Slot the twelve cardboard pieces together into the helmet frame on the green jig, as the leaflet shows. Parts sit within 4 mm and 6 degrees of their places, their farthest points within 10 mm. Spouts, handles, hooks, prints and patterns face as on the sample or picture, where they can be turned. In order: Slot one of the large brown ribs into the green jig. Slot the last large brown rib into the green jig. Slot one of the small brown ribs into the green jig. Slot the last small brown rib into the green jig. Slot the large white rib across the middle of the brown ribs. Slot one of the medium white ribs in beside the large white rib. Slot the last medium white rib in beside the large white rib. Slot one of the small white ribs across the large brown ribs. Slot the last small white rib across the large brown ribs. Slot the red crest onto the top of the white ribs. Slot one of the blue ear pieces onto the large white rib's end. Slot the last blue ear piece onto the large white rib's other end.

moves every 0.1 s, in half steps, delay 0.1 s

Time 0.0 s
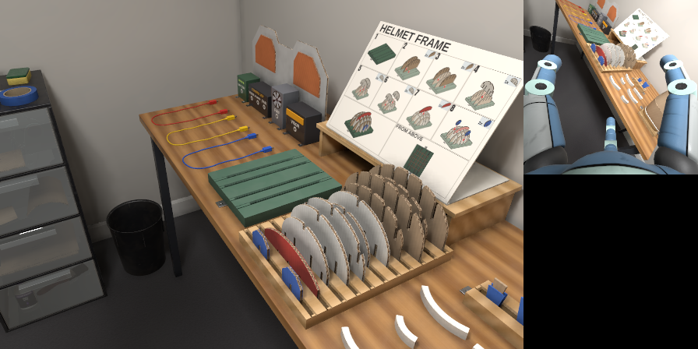C532 R485592287525522594597496475142t500418647i571541647m429541647e449501261

hold
B501501501
B503505502
B507510504
B511515505
B514519507
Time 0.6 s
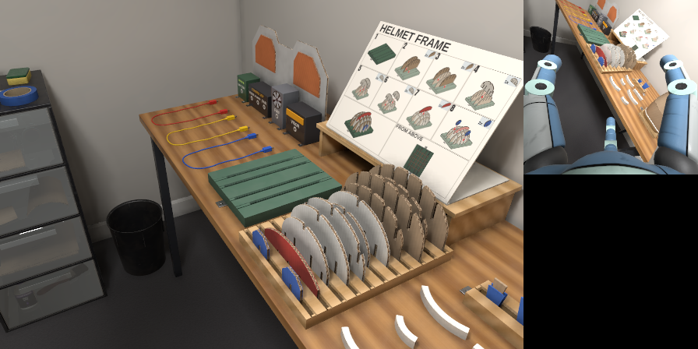C532 R485592289524522594597496476142t500418647i571541647m429541647e450501264

B516523509
B518527511
B521530512
B523532513
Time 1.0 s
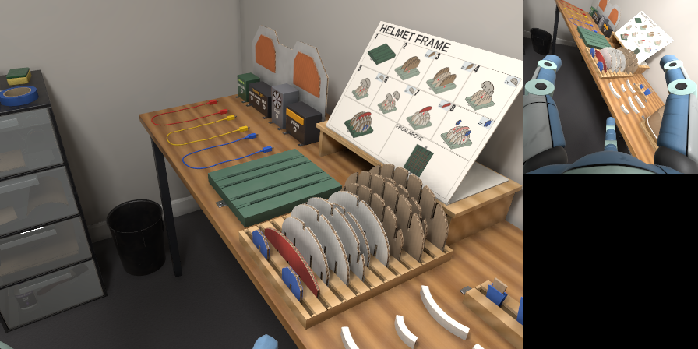C532 R490592303522522595598496479142t500418647i571541647m429541647e455501277

B524535514
B525537515
B526536514
B526537514
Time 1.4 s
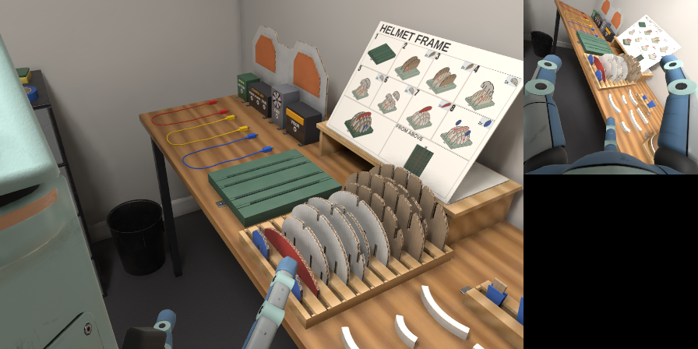C532 R495592325518522596598496483142t500418647i571541647m429541647e461501297

B525536514
B525536514
B524534514
B521531513
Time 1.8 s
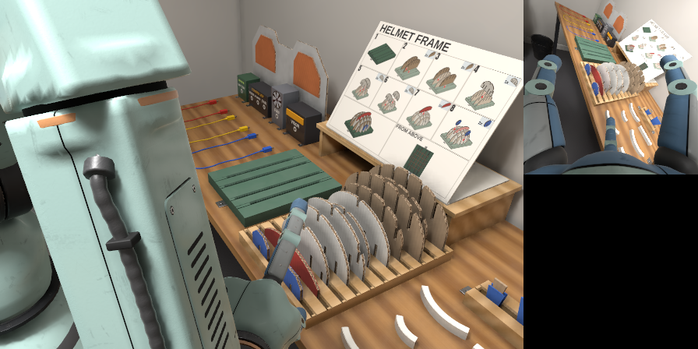C532 R500592347514522597599496487142t500418647i571541647m429541647e467501318

B519528511
B517525510
B515521508
B512516506
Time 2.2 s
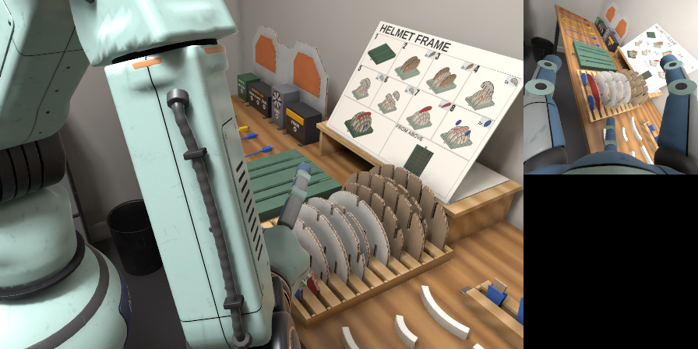C532 R502592366510522597599496491142t500418647i571541647m429541647e471501335

B509512505
B505507503
hold
hold
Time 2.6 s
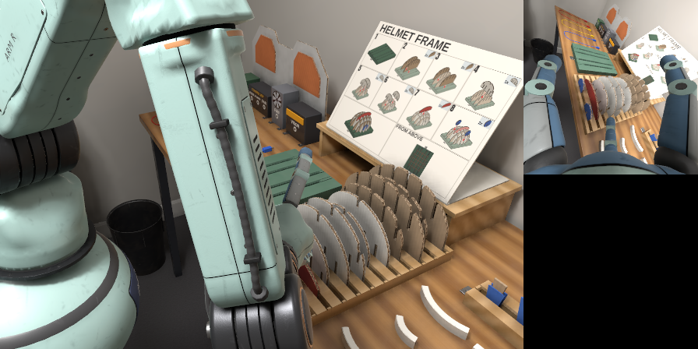C532 R504592374509522597600496492142t500418647i571541647m429541647e473501343

hold
hold
hold
R498500506495492503500t500507500i494497500m506497500
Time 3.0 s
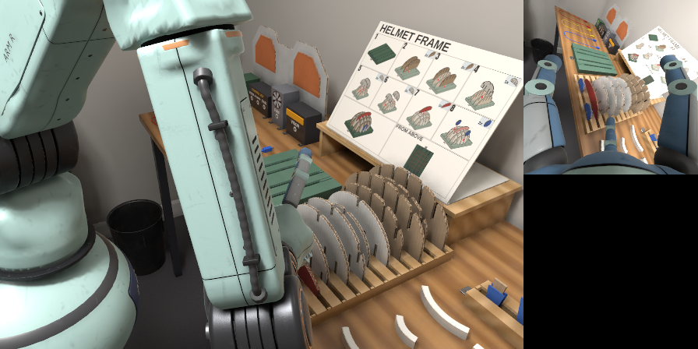C532 R504592373509522597600496492142t500418647i571541647m429541647e473501343

R499500512490484508500t500512500i490494500m510494500
R499500518483478510500t500511500i490494500m510494500
R498502522478472513500t500509499i491495499m509495499
R500504523469466517500t500506500i491495500m509495500
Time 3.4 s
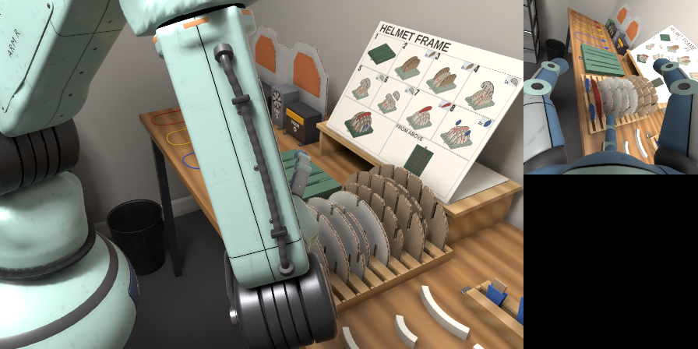C532 R503592376497529596600500503126t500429647i562536647m438536647e473499347

R505504522461460517500t500505500i490495500m510495500
R511504521455460515500t500505500i490494500m510494500
R516504519451462512500t500507500i490494500m510494500
R525502515446466509500t500508500i490494500m510494500
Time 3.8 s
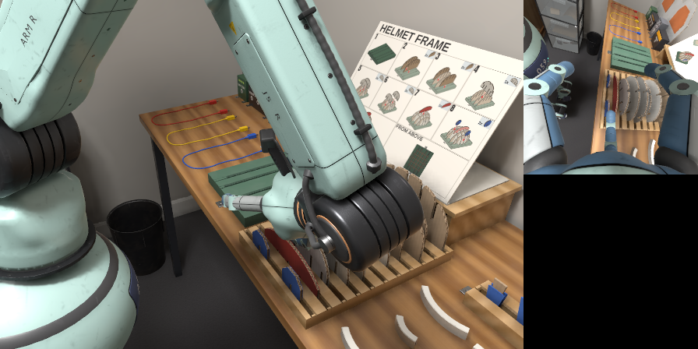C532 R503593381467552579594517528105t500436647i551530647m449530647e474495359

R535500515443468504500t500508500i490494500m510494500
R547500517443472495500t500508500i490494500m510494500
R557498519443474489500t500508500i490494500m510494500
R563496527444478485500t500509500i489494500m511494500
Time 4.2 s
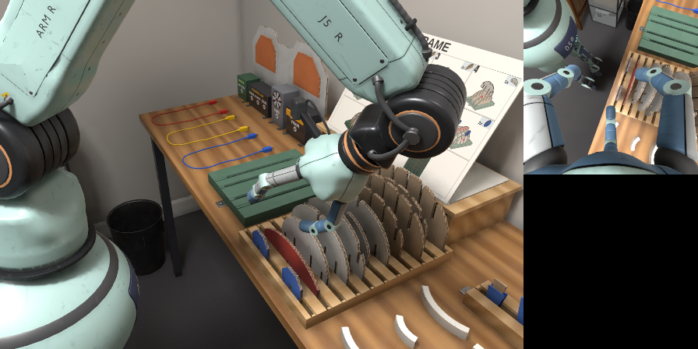C532 R510595383450576541585534540081t500445647i540523647m460523647e475493373

R570496533447482480500t500510500i489494500m511494500
R576498541451484475500t500512500i489494500m511494500
R577498547456486472500t500512500i495497500m505497500
R573500554462488470500t500512500i496497500m504497500
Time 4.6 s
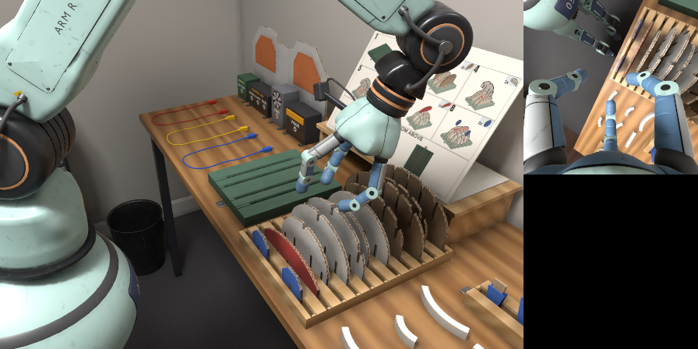C532 R525594389459591500584538537055t500457647i528516647m472516647e476494385

R573502562467490469500t500512500
R569506570471490468500t500506498i490494496m511494496
R565510575476490467500t500504500i499500500m501500500
R556516579479490468500t500508497i491495496m509495496
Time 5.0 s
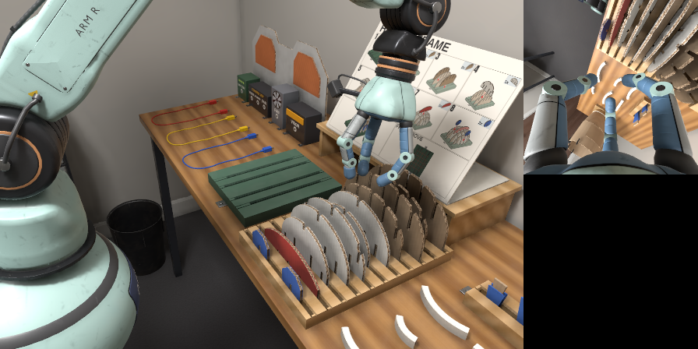C532 R542595402481594472589528535038t500471647i523513646m477513646e478499397

R551524582483490471500t500515495i485491492m515491492
R544532584487490472500t500500501i503502501m496502501
R537540586489490472500
R528546582490490477500
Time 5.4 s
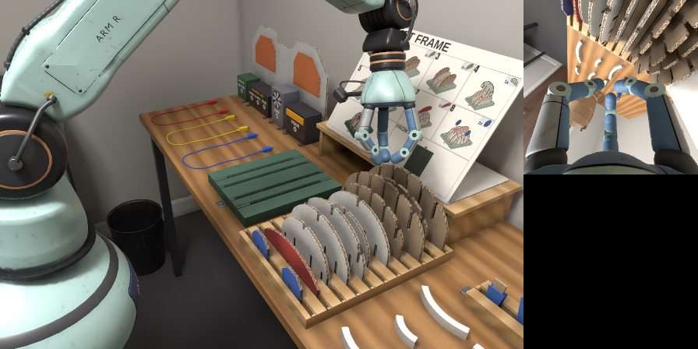C532 R555600422507590458591511540020t500479644i514508643m486508643e481508412

R521552576492490481500t500497501
R513550559496492484500m498501501
R506542539497494489500
R502534523
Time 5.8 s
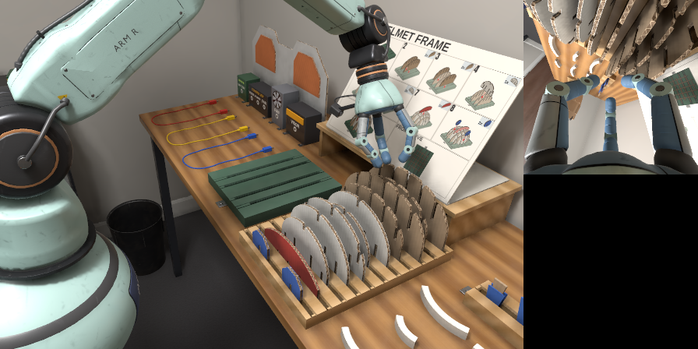C532 R559610436521586454590502544037t500473647i523513646m477513646e483516420

R501528513501496498500
R500516506501498498500
hold
hold
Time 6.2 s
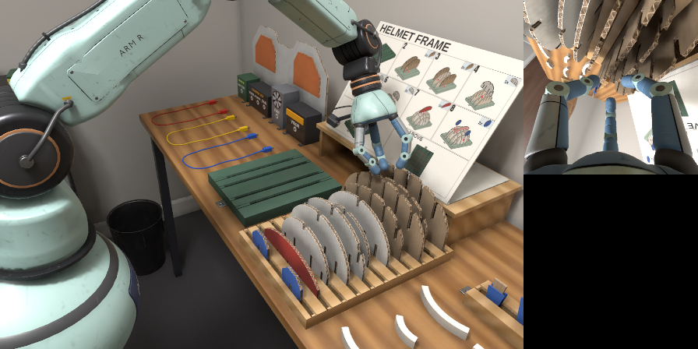C532 R560615439524585454589500546037t500473647i523513646m476513647e484519423

hold
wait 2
R501500498
hold
hold
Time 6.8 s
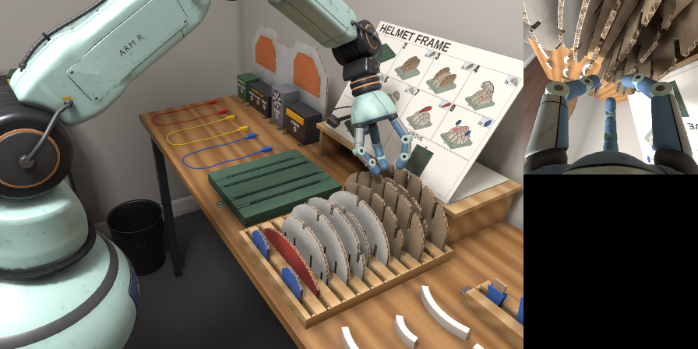C532 R560615439524585454589500546037t500473647i523513646m476513647e484519423

hold
R491514502501498502500t500505500i496498500m505497500
R486530505503498503500
R491534504t500505500i496498500m505497500
R496532501t500505500i496497500m505497500
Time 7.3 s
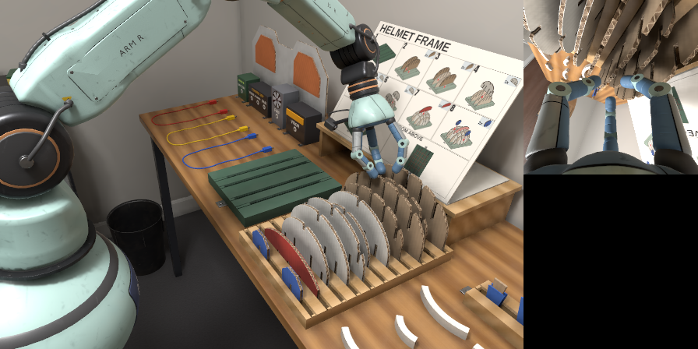C532 R558618439524586455588500547031t500476647i521512646m479512647e484520423

R499522502t500505500i496497500m505497500
R500514500t500505500i496497500m505497500
Rt500505500i496498500m505497500
Rt500505500i496498500m505497500
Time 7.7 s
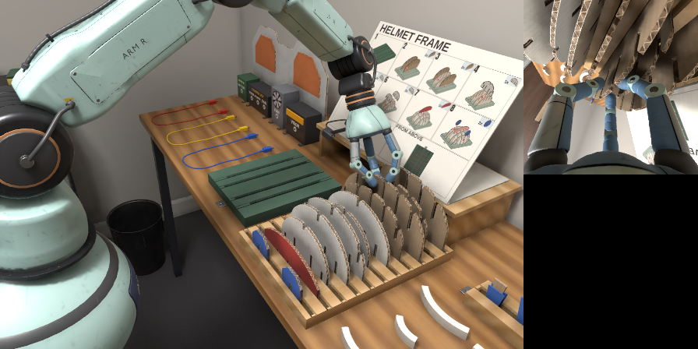C532 R558624440523586455588500547020t500482647i516509647m485509647e485522424

Rt500505500i496498500m505497500
Rt500505500i496498500m506497499
Rt500501500i496497500m501499499
Ri496497500
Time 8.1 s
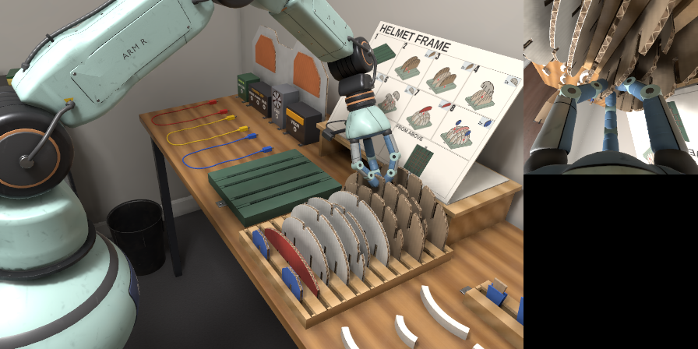C532 R558624439523586455588500547010t500487647i512507647m490507648e485522424

Rt500499499i495497499
R500498500i495497499
R500486500i495497499
R500470500i495497500
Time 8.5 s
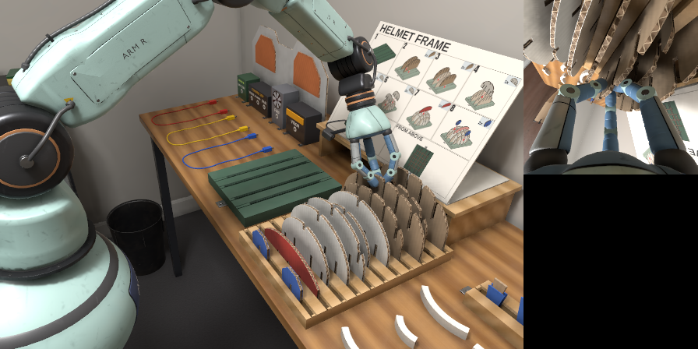C532 R558623439523586455588500547008t500485647i508505647m489506646e485522424

R500452500t500506497i494496496m507496497
R499438502500498500500t500517492i482489486m519489488
R495422505500496500500t500526485i473483474m529484477
R488408507500492500500t500526483i472482472m529483474
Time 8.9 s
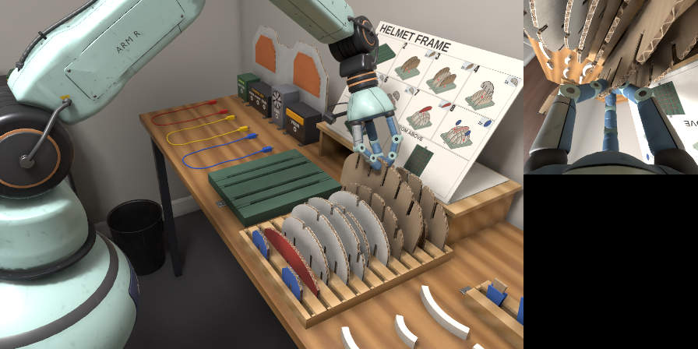C532 R558612440524586456588500548002t500487646i504504646m493504645e482517423

R477404517500484500500t500526483i472482473
R464410526500476500500
R449424538500464500500
R438446546498456499500
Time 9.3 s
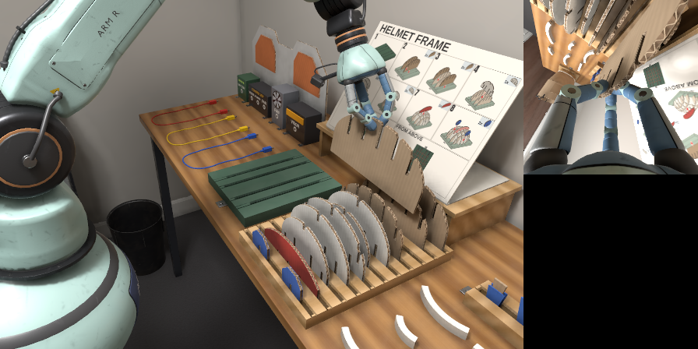C532 R552591444531586460579499561001t500488646i504504645m494504645e473504419

R433468551498452499500
R428484554499448502500
R428502554499448502500
R428512554498448499500
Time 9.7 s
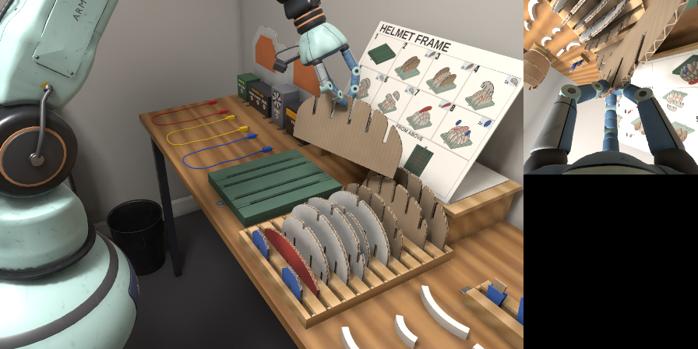C532 R537585456544586474551500586001t500488646i504504645m494504645e459492416

R428522554498448501500
R431528552499448502500
R433534551501450502500
R433538551499450502500
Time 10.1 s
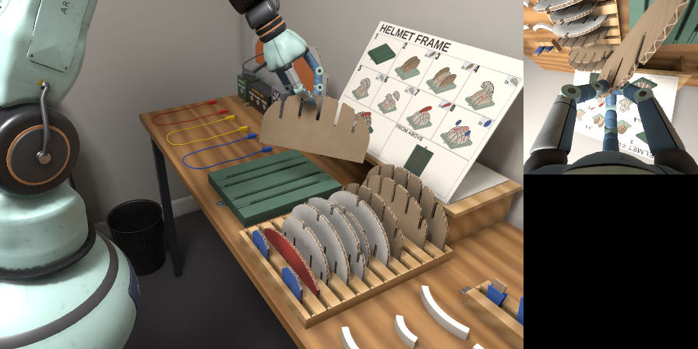C532 R521591468551586492514501599001t500489646i504504645m494504645e450488414

R433544549499450502500
R435550549499450502500
R440552546501454502500
R446552542501460502500
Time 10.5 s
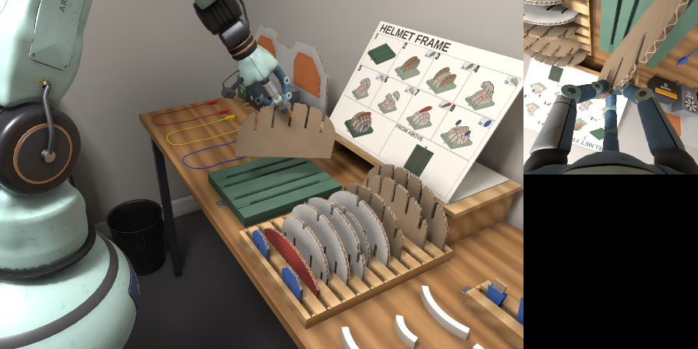C532 R507601479550586511476501597001t500489646i504504645m494504645e447487416

R456548534502468501500
R467542524502476501500
R478536515499484502500
R489526510500490500500
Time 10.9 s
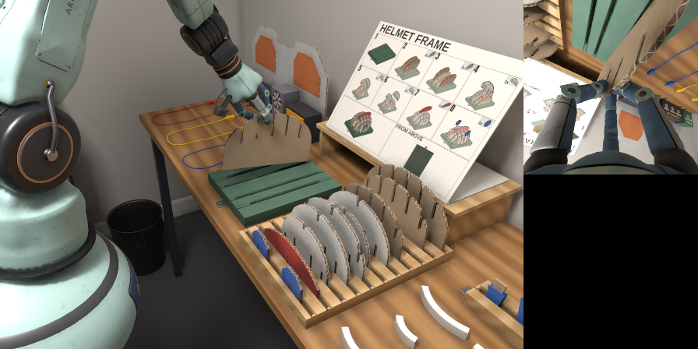C532 R498611486546586522455501590001t500489646i504504645m494504645e447490421

R495514505
R498504499502498501500
hold
hold
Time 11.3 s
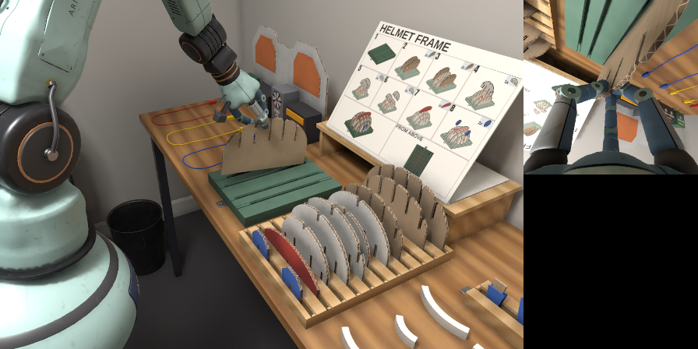C532 R497613487545586524452500588001t500489646i504504645m494504645e448491423

R498502499501500496500
R494506500502500492500
R494508500503498490500
R494508500503498490500
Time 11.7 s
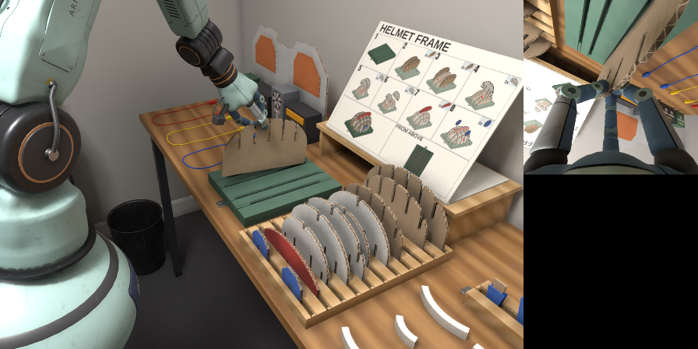C532 R496614487548584525452501588001t500489646i504504645m494504645e447491423

R499512502501500496500
R505514503499500502500
R507520504499500504500
R506522502
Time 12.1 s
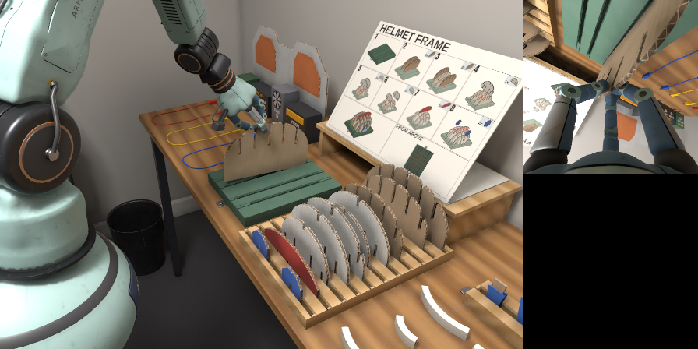C532 R496618487549583526452502588000t500492644i504502644m494501644e449494426

R507518504t500521486m527486476
R507514504498500499500t500520487
R502522499501500496500t500498504i500499502m501501503
R491530496504500491500
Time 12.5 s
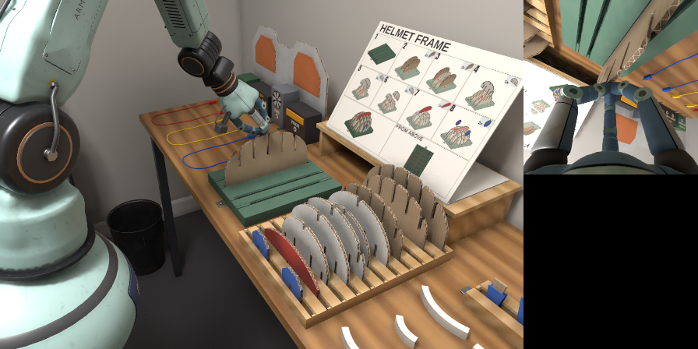C532 R497619488551582526452502588000t500494643i504503645m493503644e449495428

R483536494506500491500
R485542496506498493500t500498504m505497499
Rt500497504
R503516495t500496503i492492495m509493495
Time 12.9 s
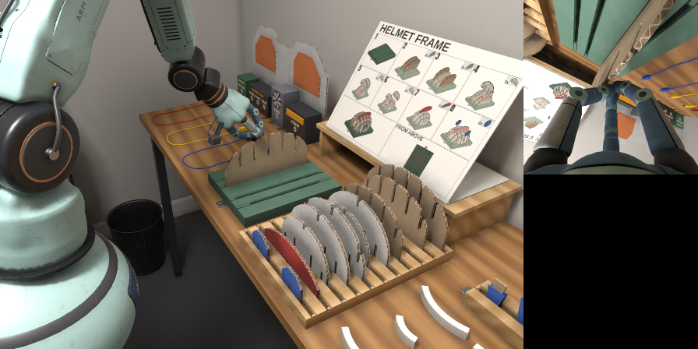C532 R494622487556577529451502587000t500500643i507508649m492507649e448497431

R504514493t500506496i478484484m522485484
R503514495t500514489i468477471m533479471
Rt500517487i465475466m536477466
R502500501500500500500t500516488
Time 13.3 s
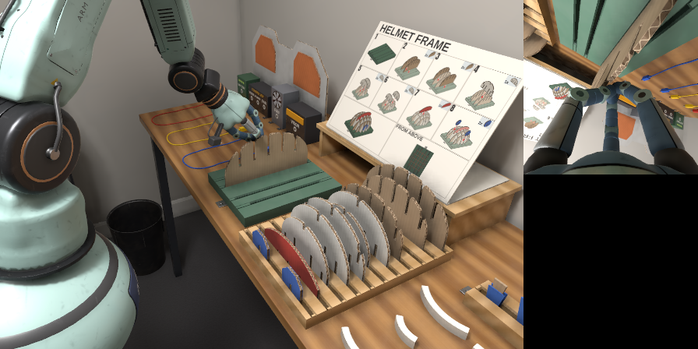C532 R494623487556577529451502587000t500502641i505508648m493506648e448497431

Rm534477467
Rt500515488i468477467m534479468
Rt500515487i468478467m533479468
Ri468478468m533480468
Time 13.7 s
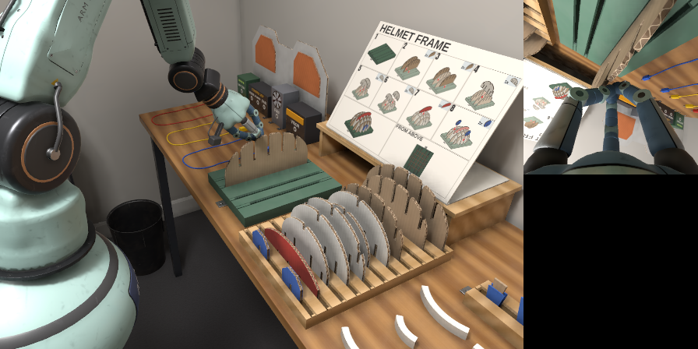C532 R494623487556577529451502587000t500501641i504507648m494505648e448497431

Rt500514487i469479468
R501492496t500509491i475484476m526485476
R501476496t500491500i495495492m506496492
R503458497500502500500t500476503i516509500m486509500
R507446496500504500500t500473505i522513502m480513502
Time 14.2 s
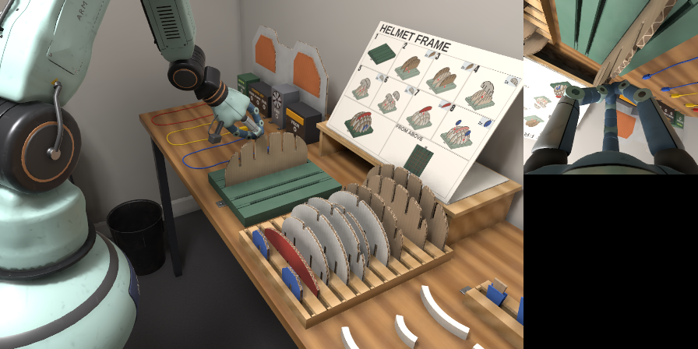C532 R495619487556577529452502588000t500496639i505505646m493503645e447494428

R524442488499516502500t500476505i520512504m482513504
R548442475497530503500t500490502i512507502m489507502
R569452466497540503500t500497501i504501500
R579468459499546504500t500501501m499500499
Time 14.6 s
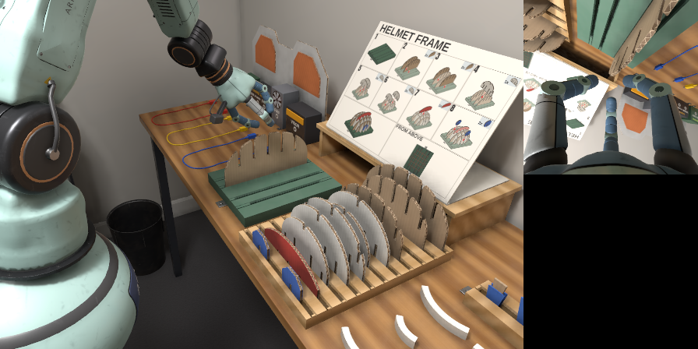C532 R500608484558578522462502593042t500470645i524516648m476515648e446490422

R581482459501548504500i499498499m500499499
R583490460501550504500m501499499
R585498458501550504500
R585502458501550504500t500501501m501499500
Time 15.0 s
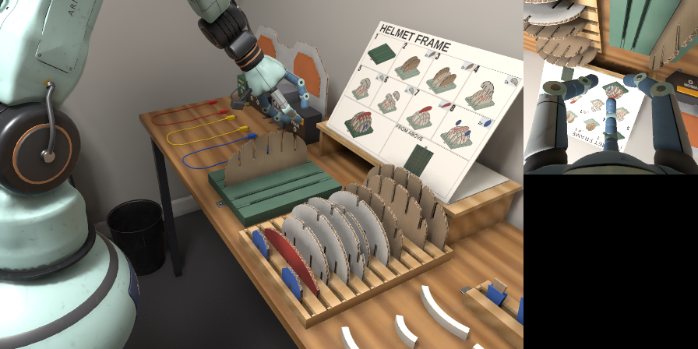C532 R518603475559581501497501600042t500471646i525515647m475515647e451491421

R585506458501550504500
R585510458501550504500i499499500
R583512460503548503500t500501500i499499499m501499499
R587516459503550503500
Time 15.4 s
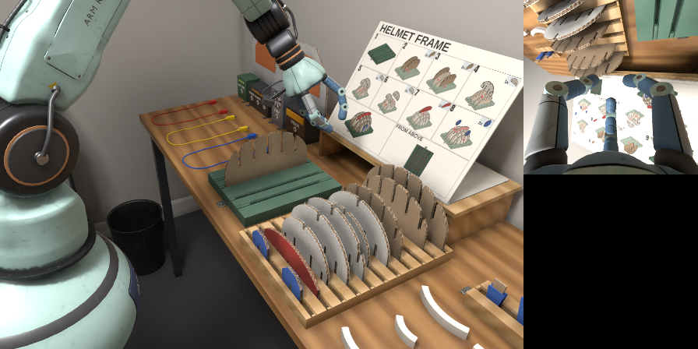C532 R536604465552583480534501594040t500472647i524515647m476514647e462499424

R588518457503550503500
R583522458504548501500
R579524459504546501500
R577528460504544501500
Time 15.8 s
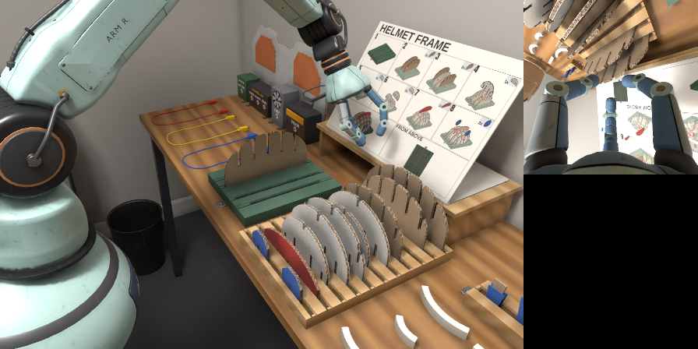C532 R555608456539585465567500575038t500473647i523514646m477514646e475512426

R565528465502538501500
R553526472502530501500
R536522482502518501500
R521522489502512499500
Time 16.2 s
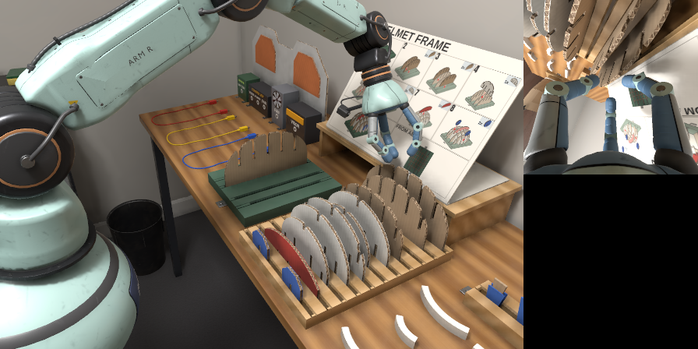C532 R569614448526587458585501552038t500473647i523514646m477514646e488529427

R510514494501506498500
hold
R500500500
hold
hold
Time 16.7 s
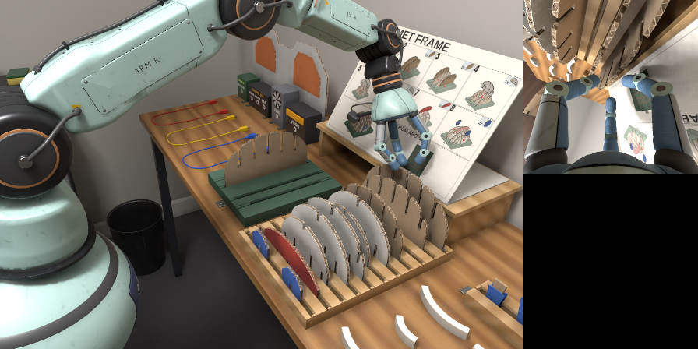C532 R572617447524587457588500548038t500473647i523514646m477514646e490534426

hold
hold
R501500502
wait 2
R499512502t500502500i499499500m501499500
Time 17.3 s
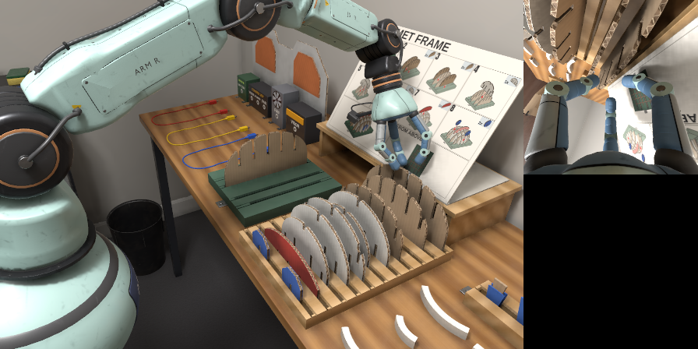C532 R572617447524587457588500548038t500473647i523514646m477514646e490534427

R498524501t500505500i496497500m503498500
R499528502
R499524502t500505500m503498500
R500518500t500505500i496498500m503498500
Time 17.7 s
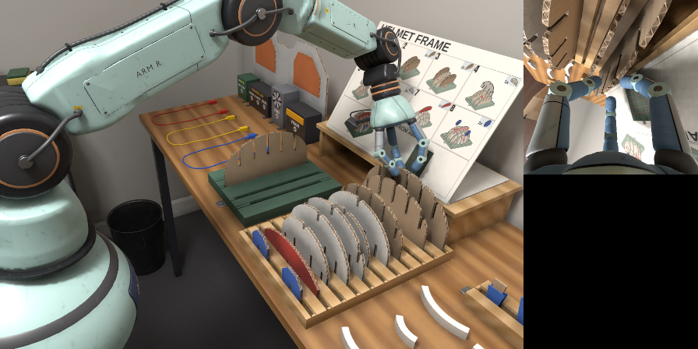C532 R572622447524587457588500547030t500478646i520512646m480512646e491537427

R500510500t500505500i496498500m503498500
Rt500505500i496498500m504498500
R500502500t500505500i496497500m504498500
Rt500505500i496497500m504498500
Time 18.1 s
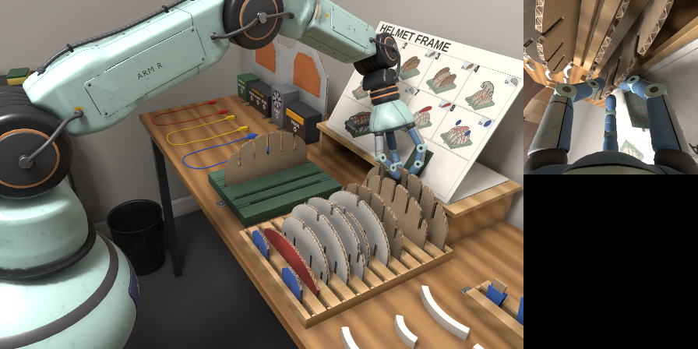C532 R572624447524587457588500548020t500484647i516509646m483510646e491538428

Rt500505500i496497500m504498500
Rt500505500i496498500m504498500
Rt500505500i496498500m504498500
Rt500499500i500500499m504497500
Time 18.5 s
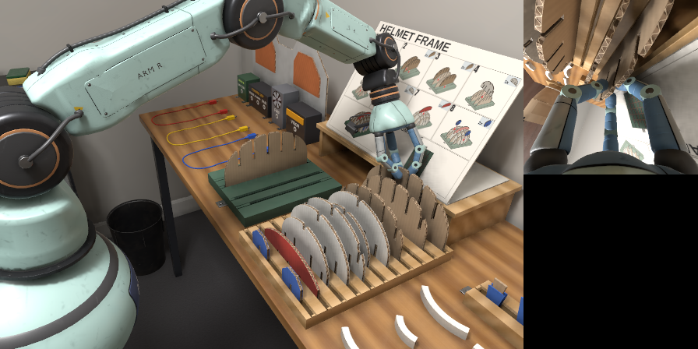C532 R572624447524587457588500548012t500488647i512508647m487508647e491538428

R500498500m504497500
R500486500t500499499i501500499m505496499
R500470500t500502499i500499500m501499499
R500452500t500513494i487492493m512493492
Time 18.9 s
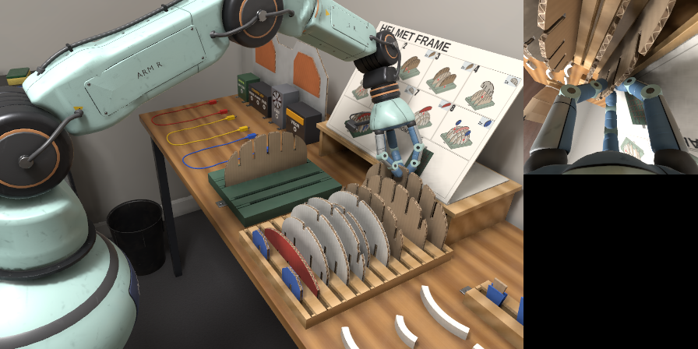C532 R572622447524587457588500548010t500486647i512508646m491506647e491537427

R499438502t500523487i475486483m522486482
R496420507t500528482i470482475m529482474
R491406518i476483479m525481477
R480408536i475483478m524481478
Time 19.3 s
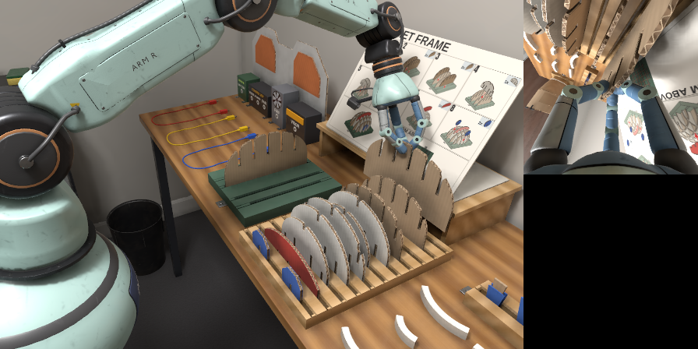C532 R571604449524587457588500548001t500490646i506506644m495506644e488529426

R468418552500498500500t500525483m526482476
R448440557498486499500
R432462553498470499500
R420480545499456502500
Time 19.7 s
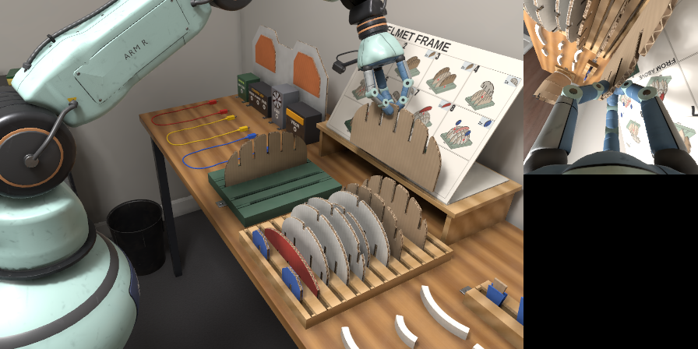C532 R561590461529587460582500558001t500490646i506506644m495506644e479519429

R415494534499448502500
R413504525500442500500
R414510521499440502500
R415516517499442502500
